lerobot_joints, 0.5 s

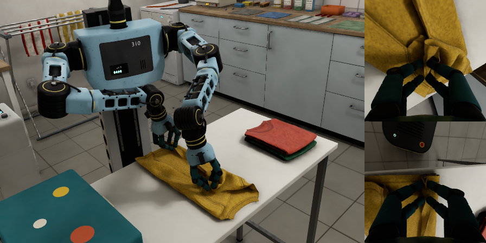R joints 82 19 -102 110 81 -65 -13, 336 51 29, -7 24 -97, -25 94 25, 4, tips 19 -10 130, 19 10 130, -19 9 130, -19 -9 130. L joints 87 2 -106 49 83 -76 -60, 612 60 36, 18 16 -97, 31 92 22, 3, tips 18 9 130, 19 -10 131, -19 -10 131, -19 8 130. Torso joints 659. Base. Camera 1337 -338 688, -81 36 -47, 44 90 -6
{"right_j1.pos": 82.0, "right_j2.pos": 19.4, "right_j3.pos": -101.5, "right_j4.pos": 110.3, "right_j5.pos": 81.2, "right_j6.pos": -65.4, "right_j7.pos": -13.2, "right_grip.pos": 4, "right_thumb_x.pos": 18.5, "right_thumb_y.pos": -10.3, "right_thumb_z.pos": 129.9, "right_index_x.pos": 18.6, "right_index_y.pos": 10.0, "right_index_z.pos": 130.4, "right_middle_x.pos": -18.6, "right_middle_y.pos": 9.2, "right_middle_z.pos": 130.2, "right_ring_x.pos": -18.6, "right_ring_y.pos": -9.4, "right_ring_z.pos": 130.1, "left_j1.pos": 86.5, "left_j2.pos": 1.9, "left_j3.pos": -105.9, "left_j4.pos": 48.6, "left_j5.pos": 83.4, "left_j6.pos": -75.6, "left_j7.pos": -59.6, "left_grip.pos": 3, "left_thumb_x.pos": 18.2, "left_thumb_y.pos": 9.5, "left_thumb_z.pos": 129.8, "left_index_x.pos": 18.6, "left_index_y.pos": -9.8, "left_index_z.pos": 130.7, "left_middle_x.pos": -18.6, "left_middle_y.pos": -9.8, "left_middle_z.pos": 130.8, "left_ring_x.pos": -18.6, "left_ring_y.pos": 8.2, "left_ring_z.pos": 129.8, "t1.pos": 659.3, "forward.pos": 0.0, "left.pos": 0.0, "turn_left.pos": 0.0}

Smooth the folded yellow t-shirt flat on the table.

{"right_j1.pos": 85.9, "right_j2.pos": 11.3, "right_j3.pos": -103.7, "right_j4.pos": 106.6, "right_j5.pos": 81.8, "right_j6.pos": -75.9, "right_j7.pos": -8.2, "right_grip.pos": 15, "right_thumb_x.pos": 18.5, "right_thumb_y.pos": -16.4, "right_thumb_z.pos": 130.5, "right_index_x.pos": 18.6, "right_index_y.pos": 16.6, "right_index_z.pos": 130.8, "right_middle_x.pos": -18.6, "right_middle_y.pos": 17.3, "right_middle_z.pos": 130.7, "right_ring_x.pos": -18.6, "right_ring_y.pos": -16.9, "right_ring_z.pos": 130.8, "left_j1.pos": 82.6, "left_j2.pos": 0.2, "left_j3.pos": -96.9, "left_j4.pos": 35.4, "left_j5.pos": 93.4, "left_j6.pos": -77.5, "left_j7.pos": -75.1, "left_grip.pos": 9, "left_thumb_x.pos": 18.2, "left_thumb_y.pos": 13.2, "left_thumb_z.pos": 129.9, "left_index_x.pos": 18.6, "left_index_y.pos": -8.8, "left_index_z.pos": 128.7, "left_middle_x.pos": -18.6, "left_middle_y.pos": -8.8, "left_middle_z.pos": 128.8, "left_ring_x.pos": -18.6, "left_ring_y.pos": 9.1, "left_ring_z.pos": 128.7, "t1.pos": 659.3, "forward.pos": 0.0, "left.pos": 0.0, "turn_left.pos": 0.0}
